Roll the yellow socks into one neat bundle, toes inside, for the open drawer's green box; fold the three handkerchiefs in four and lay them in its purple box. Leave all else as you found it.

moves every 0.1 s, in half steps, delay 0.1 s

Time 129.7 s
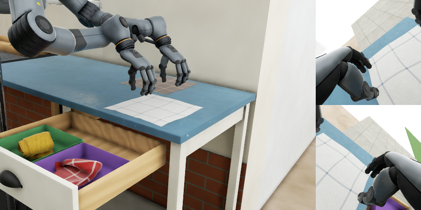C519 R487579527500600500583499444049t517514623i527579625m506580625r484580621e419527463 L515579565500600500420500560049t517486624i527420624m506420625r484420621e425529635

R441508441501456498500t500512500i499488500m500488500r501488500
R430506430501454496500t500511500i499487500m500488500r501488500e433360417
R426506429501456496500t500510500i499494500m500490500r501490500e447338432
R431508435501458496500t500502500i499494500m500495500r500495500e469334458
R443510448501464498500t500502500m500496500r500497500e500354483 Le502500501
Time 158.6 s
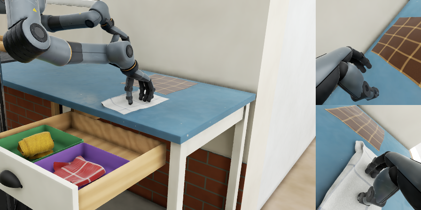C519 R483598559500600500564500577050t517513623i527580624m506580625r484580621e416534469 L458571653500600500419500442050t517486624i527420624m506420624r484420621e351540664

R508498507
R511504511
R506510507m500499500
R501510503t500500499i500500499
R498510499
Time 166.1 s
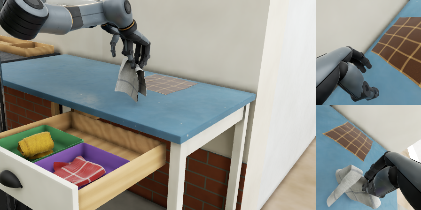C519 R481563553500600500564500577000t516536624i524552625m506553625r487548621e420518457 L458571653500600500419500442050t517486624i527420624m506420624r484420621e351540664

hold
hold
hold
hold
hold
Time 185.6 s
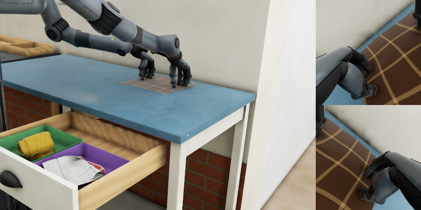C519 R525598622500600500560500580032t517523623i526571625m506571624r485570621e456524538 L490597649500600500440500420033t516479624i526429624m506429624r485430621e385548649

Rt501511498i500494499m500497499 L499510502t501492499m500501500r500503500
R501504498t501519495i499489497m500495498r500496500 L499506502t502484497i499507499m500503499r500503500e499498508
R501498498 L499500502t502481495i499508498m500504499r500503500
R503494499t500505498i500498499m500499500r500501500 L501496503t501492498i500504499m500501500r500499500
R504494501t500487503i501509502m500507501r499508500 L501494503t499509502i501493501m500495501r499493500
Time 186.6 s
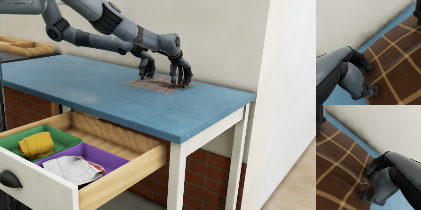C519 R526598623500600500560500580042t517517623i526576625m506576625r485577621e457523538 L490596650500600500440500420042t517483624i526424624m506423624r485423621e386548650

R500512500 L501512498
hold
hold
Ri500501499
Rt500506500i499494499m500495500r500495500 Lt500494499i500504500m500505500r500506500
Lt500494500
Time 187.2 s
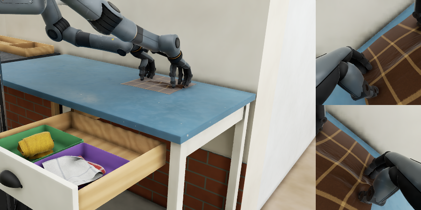C519 R526598623500600500560500580042t517517624i526576624m506576624r485577621e456523538 L490597650500600500440501420042t517483624i526424625m506424624r485424621e386548650

Ri500496500 Li500505500
Rt500504500i500496500m500495500r500495500 Lt500496500i500505500m500505500r501506500
Rt500504500i500497500m500495500r500495500 Lt500496500m500505500r501506500
Rt500504500i500496500m500495500 Lt500495500i500504500r501506500
Rt500504500i500496500m500495500r500495500 Lt500495500i500504500m500505500r501506500
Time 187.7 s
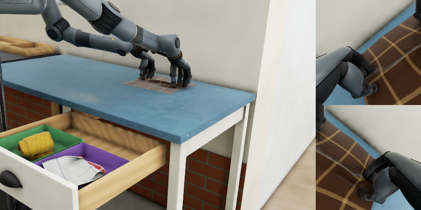C519 R526598623500600500560500580027t517524624i525568624m506568624r486568621e456523538 L490597649500600500440500420028t517476624i526430625m506432624r486435621e386548650

Rt500505500m500495500r500495500 Lt500495500i500504500m500505500r501506500
Rt500505500i500496500m500495500r500495500 Lt500494500i500505500m500505500r501506500
Rt500505500i500496500m500495500r500495500 Lt500494500i500505500m500505500r501506500
Rt500505500m500495500r500495500 Lt500493499i500505500m500505500r501506499
R502506501t500506500i500496500m500495500r500495500 Lt501492499i500505500m500505500r501506499
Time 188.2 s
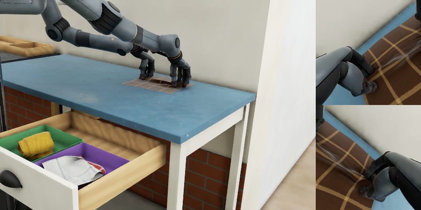C519 R525598622500600500560500580016t517529624i525562624m506560625r486561621e456523538 L490597649500600500440500420016t516471624i525437625m506440625r487444621e386548650

Rt500506500i500496500m500495500r500495500 Lt501492499i500505500m500505500r501506500
Rt500506500i500496500m500495500r500495500 Li500505500m500505500
Rt500507499i500496500m500495500r500495500 Lt500496500i500505500m500505500r500505500
Rt501507499i500496500m500495500r500495500 Lt500496500i500505500m500505500r500504500
Rt501506500i500496500m500495500r500495500 Lt500496500i500505500m500505500
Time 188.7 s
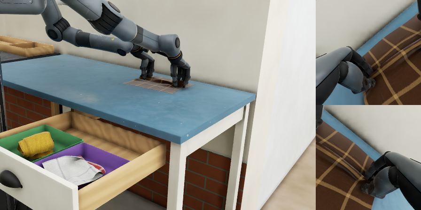C519 R526598623500600500560500580002t516536624i524557625m506553625r487553621e456523538 L490597650500600500440500420001t517463624i524444625m506447625r487451621e386548650

Rt500505500i500495500m500494500r500495500 Lt500495500i500505500m500505500
Rt500503500i500495500m500494500r500495500 Lt500495500i499506500m500505500
Rt500501499i499494500m500495499 Lt500494500i499506500
Ri499493499m500499499 L497510501t500496499m500502499
Rt501509497i500496498m500497498 Lt501487496i499508497m500505498
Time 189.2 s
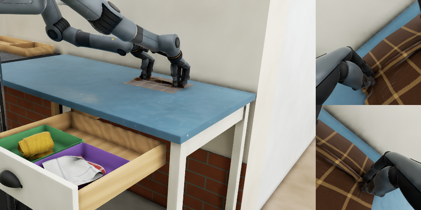C519 R526598623500600500560500580000t516534625i524552625m506550625r487548621e456523539 L490597650500600500440500420000t517462625i524447626m506450626r487452621e386548650

Rt502518495i499494497m500495497 Lt502479492i499512495m500507496
Rt503525491i499491495m500492496 Lt503474490i499515494m500509496
Rt504528490i499490495m500491496
hold
hold
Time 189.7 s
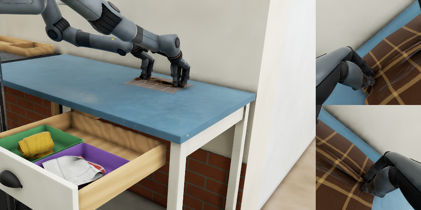C519 R525598623500600500560500580000t516536624i524553625m506551626r487548621e456523538 L490597650500600500440500420000t517462625i524447626m506450626r487452621e386548650

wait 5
L497508501
R501506498
hold
R503506499
hold
hold
L500506500
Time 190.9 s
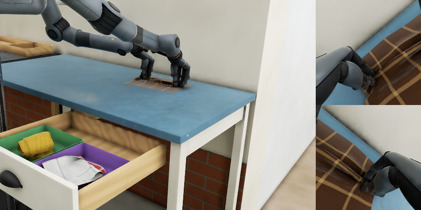C519 R526598623500600500560500580000t516537624i524553625m506551626r487548621e456523538 L490597650500600500440500420000t517462625i524447625m506450626r487452621e386548650

R501504498
R501502498 L499504502
L499502502
R502496501 L500496500
R500486500 L500486500
R500484500 L500486500
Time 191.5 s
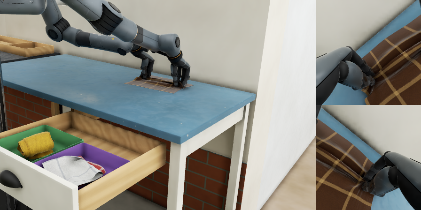C519 R526597623500600500560500580000t516537624i524552625m506552627r487548621e457523537 L490596650500600500440500420000t517462625i524447626m506451626r487452621e386548650

hold
L500500500
hold
hold
hold
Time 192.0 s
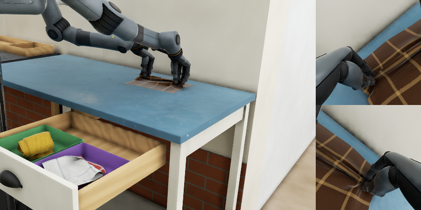C519 R526595623500600500560500580000t516537624i524552625m506552627r487548621e457523536 L490594650500600500440500420000t517462625i524447626m506451626r487452621e386548650

L498502499
hold
R501504498
hold
hold
R500502500
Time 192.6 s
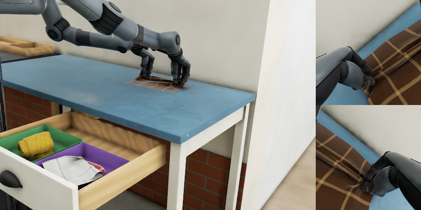C519 R526595622500600500560500580000t516537624i524553625m506552627r487548621e457523536 L490594650500600500440500420000t517462625i524447626m506451626r487452621e386548650

R501500498 L498498499
R501488492 L500486494
R505472482 L504472484
R507446466503500499500 L507446464
R509424448 L512424447503500499500
R514416437e521478418 L514416437e537494482
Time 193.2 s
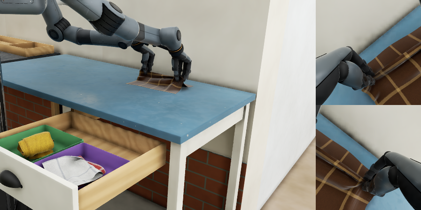C519 R527586617501600501560499580000t516537624i524553625m506552627r487548621e460523524 L491585645500600500440500420000t517461625i524447626m506451626r487452621e389548648

R512420434e519472424 L515420433e545490479
R514432430 L516434429
R515448427 L517450427
R515472433 L515474433e540488479
R511492444500500500500 L513492445e534486496
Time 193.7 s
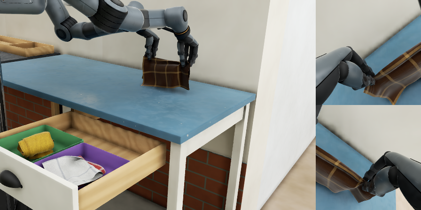C519 R531567598501600501560498580000t516537624i524552625m506552627r487548621e463517505 L495566625501600501440501420000t517461625i524447625m506451626r487452621e401545641

R505500470 L506502472501500498500e519490501
hold
L499502502500500500500
hold
hold
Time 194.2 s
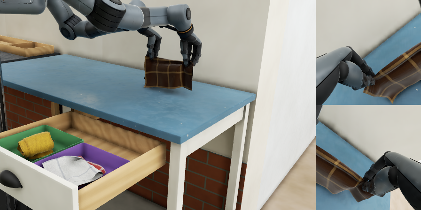C519 R532567593501600501560498580000t516537624i524552625m506552627r487548621e462517502 L497566620501600502440502420000t517461625i524447625m506451626r487452621e404544641

hold
hold
hold
hold
R500502500
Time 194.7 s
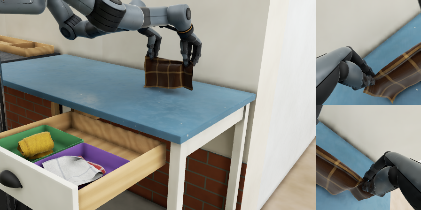C519 R532567593501600501560498580000t516537624i524552625m506552627r487548621e462517502 L497566620501600502440502420000t517461625i524447625m506451626r487452621e404544641

hold
hold
hold
hold
hold
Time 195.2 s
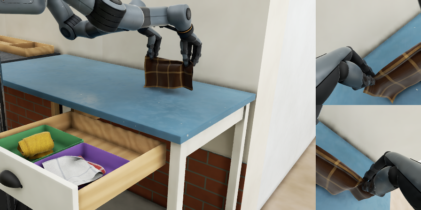C519 R532567593501600501560498580000t516537624i524552625m506552627r487548621e462517502 L497566620501600502440502420000t517461625i524447625m506451626r487452621e404544641

R490510488 L490510488
R480520473 L480520475
R470526461 L469526463
R464530454 L462530453
R462532453 L460532453
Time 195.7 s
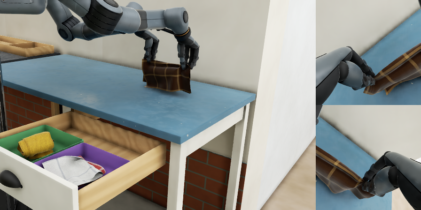C519 R527572585501600501560498580000t516537624i524552625m506552627r487548621e458520494 L491571612501600502440502420000t517461625i524447625m506451626r487452621e400546638

R464534454502500501500 L462534453
R464538454508500497500 L463538456506502496500
R464540454512500492500 L463542456512502492500e481510493
R465544457515500489500 L463544456515500489500
R467548457518500487500 L464546459518500487500
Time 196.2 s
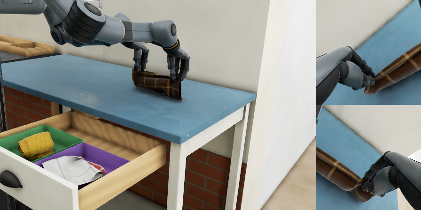C519 R517582573507599509560489579000t516537624i524552625m506552627r487548621e445525479 L481581600507599509440512421000t517461625i524447625m506451626r487452621e394550634

R466548459518500486500 L466548459518500486500
R467548457518500486500 L466550459518500486500
R467546457518500486500 L466546459518500486500
R467542457518500486500 L466540459518502487500
R469528463516500485500 L469528463516502487500
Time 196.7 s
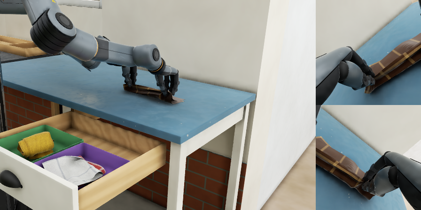C519 R509594561520594527557467575000t516538624i524552625m506552627r487548621e427530470 L473592589520594527443533425000t517461625i524447626m506451626r487452621e391551627

R475516469516500487500 L475516471516500487500
R486508482509500493500t502515494i500495497m500496496r499506501 L485508484510500491500t502485494i499507497m500501498r500495500
R495506492503500497500t501499498i501511501m500509498r499513501 L493504491t500502498i501493500m500486501r499487501
R500504496t501487499i501514500m500517498r498524502 L498504495t500515499i501485500m500483500r498477502
R498504495t500483500i502517500m500515499r499516499 L497504497t500518499i502483500m500481499r498482501
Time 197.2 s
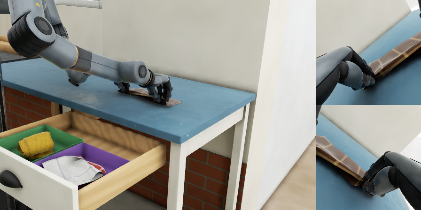C519 R505596557526590534554457572006t517537623i525560625m506559625r486560622e420531467 L469594584526590534445543428005t517463623i524442625m506440626r486440622e390552623

R493502495m500512500 L495502496i501486499r499490499
R493500495t500493501i501506500r500504498 L494500493t500507500i501494499m500494499r500496498
R496502494t500498500i500501500m500502500 L496500494t500501500
R498500495m500501500 L496500494t500500501i500499500m500499500
R494490493t500494500i501506500m500506500r499507500 L493492491t500506500i501494500m500494500r499493500
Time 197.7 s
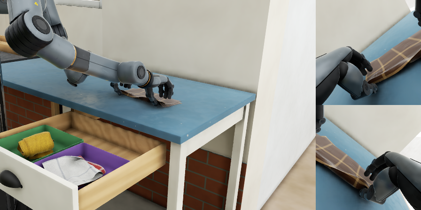C519 R504595555526591534554457572032t517523623i526571625m506571625r485571621e419530465 L468594583526591534445543428032t517477623i526429624m506429624r485429621e390552622

R491474490499500502500t500491500i501509500m500509500r499509500 L492476488499500502500t500509500i501491500m500491500r499491500e506498500
R494450493489500511500m500508500 L497450492489500511500
R501432503478500517500 L502430501478500517500
R511434511473500520500 L509434510473500520500
R511450515473500520500 L511450515475500520500
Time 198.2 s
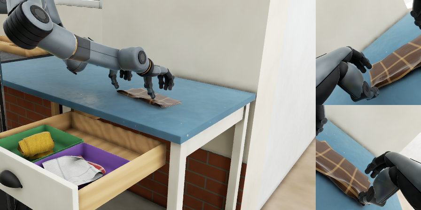C519 R504582554516596521558473577049t517514623i527580625m506580625r484580621e426520460 L467580581516597521441526423049t517486623i527421624m506420625r484420621e390552624

R507472509484500513500 L509474510484500513500
hold
R498502499499500502500 L499500497
R498502499
hold
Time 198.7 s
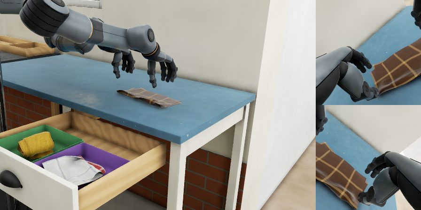C519 R504578555510598514560483578049t517514623i527580625m506580625r484580621e431516461 L468576582511598514440517422049t517486623i527420624m506420625r484420621e390552624

hold
hold
R495504513499522502500 L495500524499506502500
R489508528499546504500 L490496550496512505500e481502555
R486510542500554506500 L482494575496514505500e471500577
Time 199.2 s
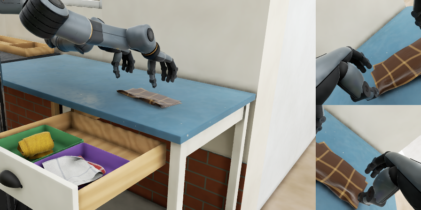C519 R503579558510599512572484568049t517514623i527580625m506580625r484580621e426525465 L467576587510599512436515424049t517486623i527420624m506420624r484420621e387552630

R485510550500556506500 L481492589496516505500
R485512550498556506500 L481492594496516505500
R483512549498556506500e484566588 L482492592496514505500
R483514549498556506500e491552591 L482492592498514506500
R485516550498556506500 L482492592498514506500
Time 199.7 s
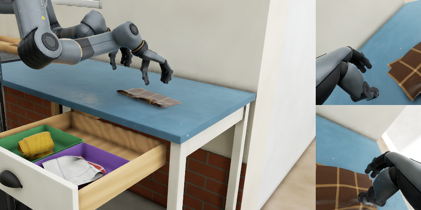C519 R499582570509599506597490522049t517514623i527580625m506580625r484580621e419545488 L461573612507600507425510434049t517486623i527420624m506420624r484420621e374549652

R486522548498554506500 L482492592497514503500e445462577
R485526544498554506500 L481492594497516503500e443454577
R489534534500554506500 L481490594496516505500e439448569
R493542525500554506500e511506573 L481490589496514505500e440442561
R495546513498554506500e533494549 L484492582496514505500
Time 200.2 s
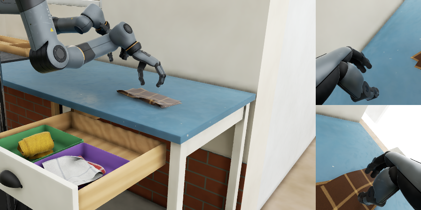C519 R495588580505600503597496475049t517514623i527580625m506580625r484580621e419552512 L456571635504600503417505445049t517486623i527420624m506420624r484420621e357536671

R499542504498554506500e535490543 L487494574496514505500
R503534499500554506500e520492555 L490496560496514505500
R502526501500550506500e508494559 L491496546497514503500
R500520500500532504500 L493496534
R500514500 L495498524500502500500
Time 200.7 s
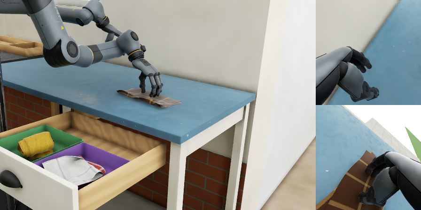C519 R495598581500600500573500431049t517514623i527580625m506580625r484580621e423550525 L453569653500600500410500457049t517486623i527420624m506420624r484420621e347522680

R501508498
L499500502
hold
hold
Rm500501500
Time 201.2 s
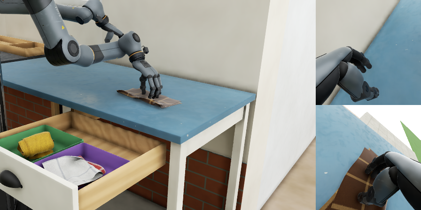C519 R495598581500600500572500431049t517514623i527579625m506580624r484580621e423550525 L452568654500600500410500457049t517486623i527420624m506420624r484420621e346521681

R501506498
R501508498t500506500i500495500m500495500r500495500
hold
R500510500t500505500i500495500
R500510500t500504500i500495500m500495500r500496500
Rt500504500i499495500m500495500r500496500
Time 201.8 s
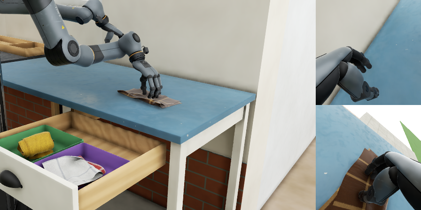C519 R495598581501600500572500431041t517518624i526576625m506575624r485575621e423550525 L452568654500600500410500457049t517486623i527420624m506420624r484420621e346521681

Ri499495500r500496500
Rt500504500i499494500m500495500r500496500
Rt500504500m500495500r500496500
R498508499t500505500i499494500m500495500r500496500
Rt500505500i499494500m500495500r500496500
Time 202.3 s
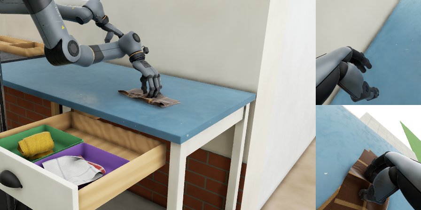C519 R495598581501600500572500431029t516523624i526570625m506567624r485568621e423550525 L452568654500600500410500457049t517486623i527420624m506420624r484420621e346521681

Rt500505500i499494500m500495500r500496500
Rt500505500i499494500m500495500r500496500
R500506500t500505500i499493500m500495500r500496500
Rt500505500i499493500m500495500r500496500
R500506500t500505500i499493499m500495500r500496500
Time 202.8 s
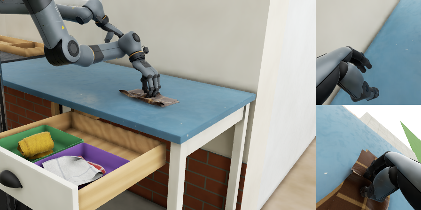C519 R495598581500600500572500431016t516529624i525563625m506561625r486563621e423550525 L452568654500600500410500457049t517486623i527420624m506420624r484420621e346521681

Rt500505500i499492499m500495500r500496500
Rt500506500i499493500m500495500r500496500
Rt500506500m500495500r500496500
R501504498t501507500i499494500m500495500r500496500
R501504498t501508499i499492498m500494499r500496500
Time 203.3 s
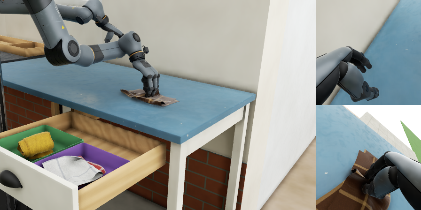C519 R495598581500600500572500431004t516534625i524554626m506554625r487557621e423550525 L452568654500600500410500457049t517486623i527420624m506420624r484420621e346521681

R501502498t501504499m500493499r500496500
Rt501512497i499493498m500496498r501492500
R500502500t502520494i499490497m500494497
R500500500t503526491i499488495m500493496
R500494500498500499500i499488495
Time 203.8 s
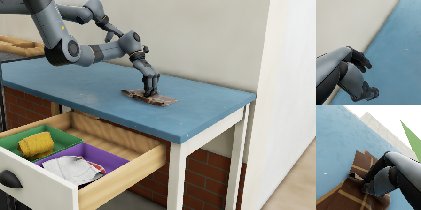C519 R495598581500600500573500431001t517535625i524550625m506553626r487549621e423550525 L452568654500600500410500457049t517486623i527420624m506420624r484420621e346521681

R500486500497500497500
R500466500497500497500
R498438499495500496500
R496422494495500496500
R492422486495500496500
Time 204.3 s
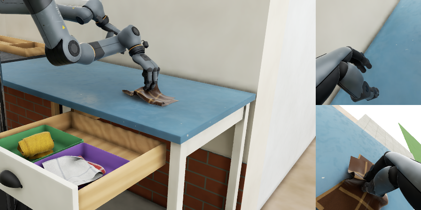C519 R495587580503600498572496431000t517535625i524551625m506553626r487548621e424550525 L452568654500600500410500457049t517486623i527420624m506420624r484420621e346521681

R489424479495500496500e510498485
R486424475497500497500e502502490
R488432476497498497500e476508512
R489446479495500496500e461510528
R490464486e469506525
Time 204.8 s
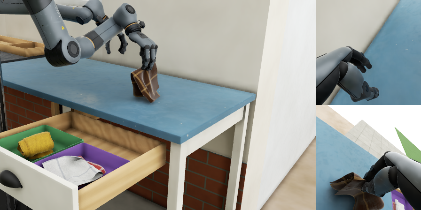C519 R492566574507600495573491432000t517535625i524551625m506553626r487548621e420551526 L452568654500600500410500457049t517486623i527420624m506420624r484420621e346521681

R496486494496500499500e487502512
hold
hold
hold
hold
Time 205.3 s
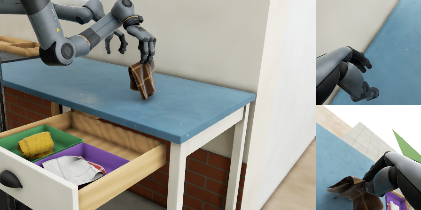C519 R491563573508599493572489432000t517535625i524551625m506553626r487547621e419551527 L452568654500600500410500457049t517486623i527420624m506420624r484420621e346521681

hold
hold
hold
hold
hold
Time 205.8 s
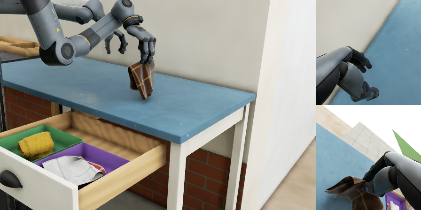C519 R491563573508599492572489432000t517535625i524551625m506553626r487547621e419551527 L452568654500600500410500457049t517486623i527420624m506420624r484420621e346521681

hold
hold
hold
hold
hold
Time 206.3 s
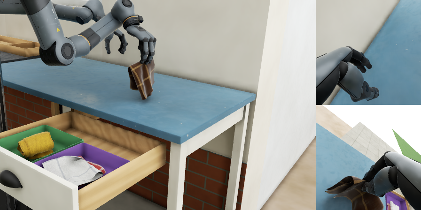C519 R491563573508599492572489432000t517535625i524551625m506553626r487547621e419551527 L452568654500600500410500457049t517486623i527420624m506420624r484420621e346521681

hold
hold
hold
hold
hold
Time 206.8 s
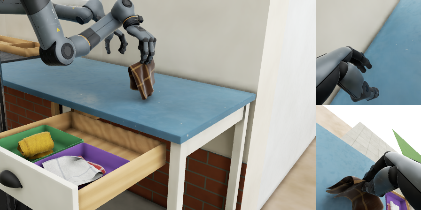C519 R491563573508599492572489432000t517535625i524551625m506553626r487547621e419551527 L452568654500600500410500457049t517486623i527420624m506420624r484420621e346521681

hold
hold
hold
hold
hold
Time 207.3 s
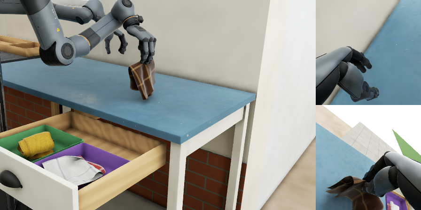C519 R491563573508599492572489432000t517535625i524551625m506553626r487547621e419551527 L452568654500600500410500457049t517486623i527420624m506420624r484420621e346521681

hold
R498502471
R493502440
R488502414
R486502396502498501500 L499502497
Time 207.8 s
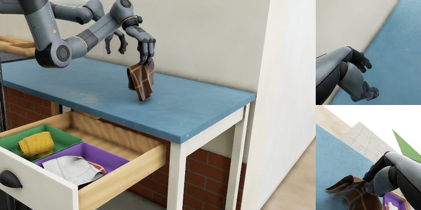C519 R490563558508599493572489432000t517535625i524551625m506553626r487547621e414553519 L452569654500600500410500457049t517486623i527420624m506420624r484420621e346521681

R486504390502484501500e452502400
R486504390501468503500
R486504390501460503500
R487504388501460503500
R486502390501462503500
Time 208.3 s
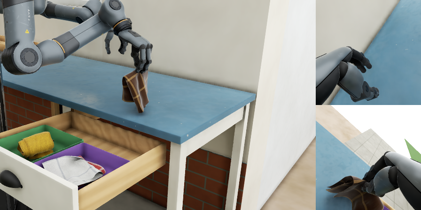C519 R487563528507600497590492458000t517535625i524551625m506553626r487547621e397549489 L452569654500600500410500457049t517486623i527420624m506420624r484420621e346521681

R486502390502462501500e415440397
R486502392500460500500
R484502391499460502500
R475506392501460503500
R465512397502460501500
